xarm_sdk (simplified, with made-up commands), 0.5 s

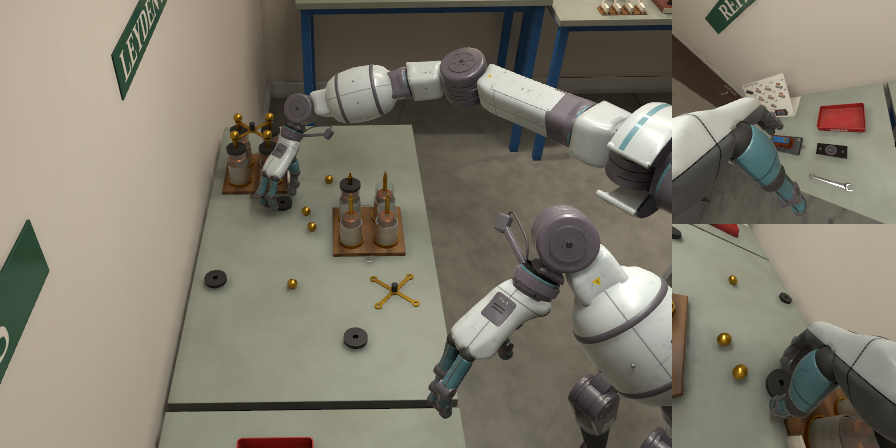R 508 -955 37, 0 0 -100, 98 19 0, 61, tips 21 17 153, 30 99 155, 6 99 154. L 777 -31 402, 0 0 -100, -100 0 0, 119, tips 22 14 152, 30 -130 154, 6 -130 154. Base. Camera 1322 352 1243, -46 -60 -65, -79 62 -1
right.set_servo_cartesian([507.8, -954.7, 36.8, 179.9, -0.1, 100.7])
right.set_gripper_position(435)
right.move_thumb(21.0, 17.2, 153.4)
right.move_index(30.0, 98.5, 155.0)
right.move_middle(5.8, 98.6, 154.5)
left.set_servo_cartesian([776.9, -30.7, 401.7, 179.8, 0.0, -90.0])
left.set_gripper_position(850)
left.move_thumb(21.5, 13.6, 151.9)
left.move_index(29.9, -129.6, 153.6)
left.move_middle(5.8, -130.2, 154.5)
base.move(0.0, 0.0, 0.0)

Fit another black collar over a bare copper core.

right.set_servo_cartesian([508.2, -954.6, 22.0, 179.9, -0.1, 100.7])
right.set_gripper_position(425)
right.move_thumb(21.0, 19.3, 153.4)
right.move_index(30.0, 96.6, 155.0)
right.move_middle(5.8, 96.6, 154.5)
left.set_servo_cartesian([777.2, -31.0, 401.5, 179.8, 0.0, -90.0])
base.move(0.0, -0.1, 0.0)
